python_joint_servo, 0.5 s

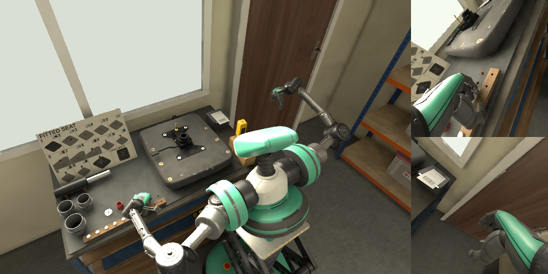R joints 106 87 -52 112 -102 95 -154, 490 -430 1015, -2 -14 -99, 99 -14 0, 62, tips 15 9 124, 21 85 126, 4 86 125, -12 86 122, -28 87 110. L joints 81 120 -81 118 129 -43 -57, 385 452 777, 4 -1 -100, -81 58 -4, 9, tips 17 -30 106, 18 -64 108, 7 -44 74, -10 -40 66, -22 -39 59. Torso joints 112. Base. Camera -296 559 1914, 60 -38 -71, -52 -85 2
right.servo_j([1.847, 1.515, -0.909, 1.954, -1.788, 1.659, -2.696])
right.gripper.move(0.062)
right.move_thumb(0.015, 0.009, 0.124)
right.move_index(0.021, 0.085, 0.126)
right.move_middle(0.004, 0.086, 0.125)
right.move_ring(-0.012, 0.086, 0.122)
right.move_little(-0.028, 0.087, 0.110)
left.servo_j([1.419, 2.102, -1.406, 2.064, 2.248, -0.757, -0.991])
left.gripper.move(0.009)
left.move_thumb(0.017, -0.030, 0.106)
left.move_index(0.018, -0.064, 0.108)
left.move_middle(0.007, -0.044, 0.074)
left.move_ring(-0.010, -0.040, 0.066)
left.move_little(-0.022, -0.039, 0.059)
torso.move(0.112)
base.move(0.000, 0.000, 0.000)

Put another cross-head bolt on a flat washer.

right.move_thumb(0.015, 0.008, 0.124)
right.move_little(-0.028, 0.090, 0.109)
left.servo_j([1.419, 2.101, -1.407, 2.064, 2.248, -0.757, -0.992])
left.gripper.move(0.001)
left.move_thumb(0.017, -0.035, 0.106)
left.move_index(0.018, -0.055, 0.108)
left.move_middle(0.007, -0.044, 0.075)
left.move_little(-0.021, -0.040, 0.059)
